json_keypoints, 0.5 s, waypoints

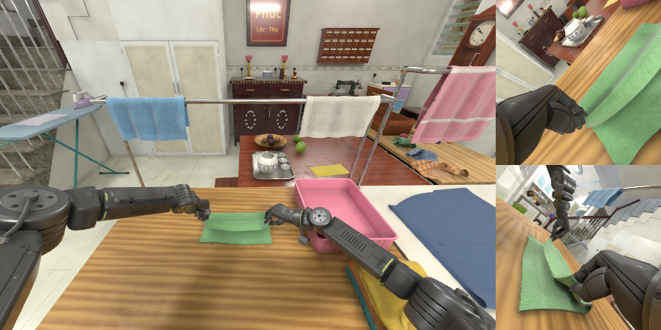R 616 -77 829, 25 48 -84, 46 70 54, 0, tips 13 35 103, 19 44 106, 4 44 108, -11 38 102, -23 40 92. L 630 169 830, -6 1 -100, -98 20 6, 0, tips 13 -40 103, 19 -46 107, 4 -35 103, -11 -38 102, -24 -40 92. Base. Head 0 32. Camera 144 0 1383, 85 0 -53, 0 -100 0
{"right": {"points": [586.2, -135.0, 929.6, 611.6, -84.0, 823.5, 620.9, -70.0, 834.4], "thumb": [13.3, 34.8, 103.3], "index": [18.8, 44.3, 106.2], "middle": [4.0, 43.9, 108.0], "ring": [-10.7, 38.1, 102.2], "little": [-22.7, 39.7, 92.1]}, "left": {"points": [636.2, 168.0, 949.5, 619.8, 170.9, 830.3, 639.3, 167.0, 829.2], "thumb": [12.7, -39.6, 103.0], "index": [19.4, -46.2, 106.7], "middle": [3.7, -35.1, 103.1], "ring": [-10.7, -38.2, 102.3], "little": [-23.7, -40.0, 91.9]}, "base": [0.0, 0.0, 0.000], "head": [0.001, 0.557]}

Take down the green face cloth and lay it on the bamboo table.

{"right": {"points": [573.1, -128.4, 927.4, 599.9, -83.8, 818.8, 609.9, -69.3, 829.1], "thumb": [16.7, 63.4, 86.5], "index": [15.0, 22.9, 95.7], "middle": [4.2, 29.7, 100.0], "ring": [-10.6, 37.6, 102.5], "little": [-22.7, 40.5, 92.1]}, "left": {"points": [634.4, 166.3, 946.3, 609.0, 171.2, 828.6, 629.3, 167.1, 825.9], "thumb": [17.4, -65.2, 86.3], "index": [15.2, -23.3, 96.0], "middle": [4.5, -31.5, 100.1], "ring": [-10.6, -38.8, 102.3], "little": [-23.6, -40.0, 91.9]}, "base": [0.1, -0.2, 0.000], "head": [0.001, 0.559]}
